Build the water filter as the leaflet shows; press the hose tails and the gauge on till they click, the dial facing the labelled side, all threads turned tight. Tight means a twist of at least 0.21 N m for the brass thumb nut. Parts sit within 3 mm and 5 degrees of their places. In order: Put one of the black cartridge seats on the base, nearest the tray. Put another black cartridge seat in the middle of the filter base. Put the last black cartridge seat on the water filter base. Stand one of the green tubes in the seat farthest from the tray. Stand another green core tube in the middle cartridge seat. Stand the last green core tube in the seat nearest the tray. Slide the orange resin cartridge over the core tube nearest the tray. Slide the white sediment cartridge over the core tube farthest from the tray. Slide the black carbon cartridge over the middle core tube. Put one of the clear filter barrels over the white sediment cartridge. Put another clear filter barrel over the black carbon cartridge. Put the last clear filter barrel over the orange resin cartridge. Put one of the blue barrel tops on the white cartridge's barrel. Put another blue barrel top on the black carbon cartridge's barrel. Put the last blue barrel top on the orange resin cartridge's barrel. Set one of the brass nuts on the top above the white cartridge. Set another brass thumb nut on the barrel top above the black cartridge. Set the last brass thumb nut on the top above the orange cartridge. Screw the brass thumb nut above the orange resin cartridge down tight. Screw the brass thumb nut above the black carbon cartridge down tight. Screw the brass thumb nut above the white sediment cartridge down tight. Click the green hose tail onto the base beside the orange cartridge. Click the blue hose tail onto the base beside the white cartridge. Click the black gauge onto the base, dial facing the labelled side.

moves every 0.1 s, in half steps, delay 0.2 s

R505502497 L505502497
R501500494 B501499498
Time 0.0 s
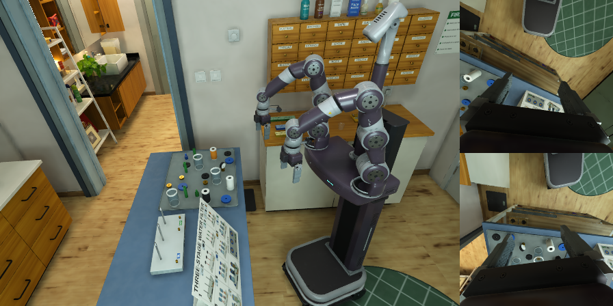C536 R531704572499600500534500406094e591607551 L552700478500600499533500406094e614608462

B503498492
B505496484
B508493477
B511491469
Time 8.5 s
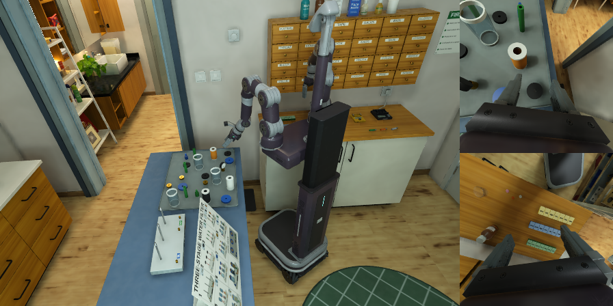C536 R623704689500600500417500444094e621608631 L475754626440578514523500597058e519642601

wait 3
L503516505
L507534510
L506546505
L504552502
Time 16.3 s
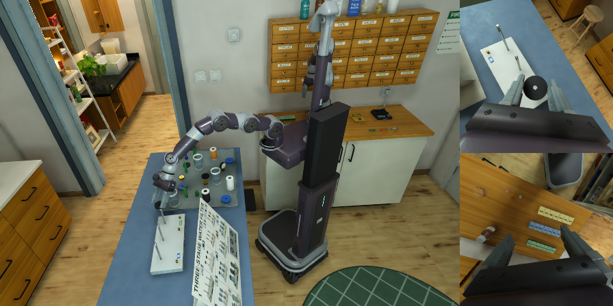C536 R623704688500600501417500444094e621608631 L399734474464579449418500558047e475654529

L499520506
L500520503
L501516502
L503508500
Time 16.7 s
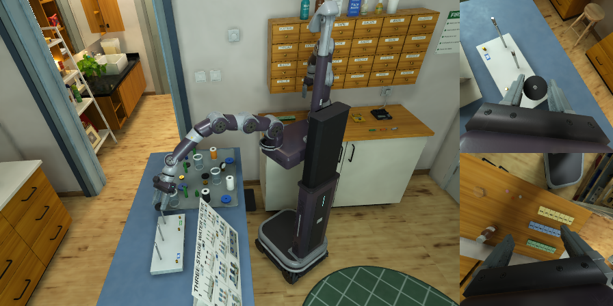C536 R623704688500600501417500444094e621608631 L398739475465579449418500558047e473658529

hold
hold
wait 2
L501518502
L501542502
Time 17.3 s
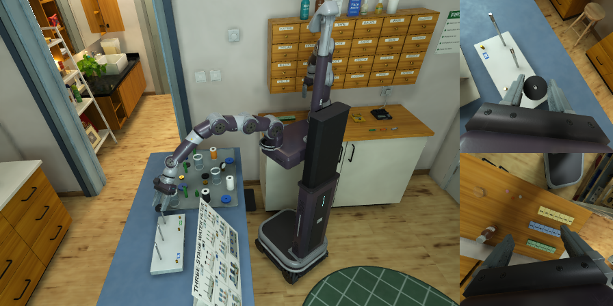C536 R623704688500600500417500444094e621608631 L398740475464579449418500558047e473658529

L501554502
L503556500
L502554499
L503554500
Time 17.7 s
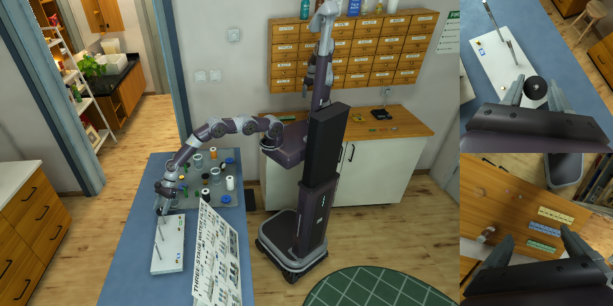C536 R623704688500600501417500444094e621608631 L398751475465579449418501558047e471666528

L501556502
L501556502498500501506
L500548500
L501536502
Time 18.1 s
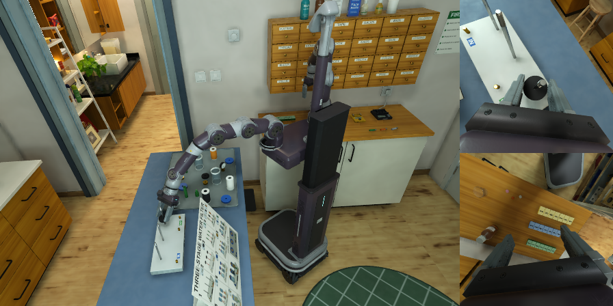C536 R623704688500600500417500444094e621608631 L398764475465579449418501558047e469676527

L503518500
hold
hold
hold
